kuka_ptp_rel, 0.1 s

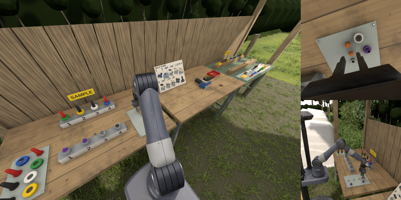R joints 16 54 69 0 57 -15, 584 -148 908, 0 0 -100, -1 -100 0, 36. Torso joints 546. Base. Camera 12 107 1579, 62 -41 -67, -55 -84 0

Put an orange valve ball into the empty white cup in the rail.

PTP_REL {A1 0.06, A2 -0.01, A3 0.02, A4 -0.02, A5 0.05, A6 -0.05}
GRIP(27.6)
